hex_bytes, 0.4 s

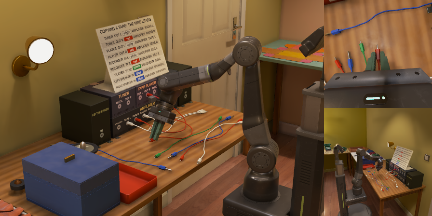R -38 877 1971, -35 87 -36, -72 0 70, 11. Base. Camera 1738, 0 35 94, 100 1 0

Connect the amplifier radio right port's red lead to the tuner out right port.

8AA9895A362A812B13FF2800800800
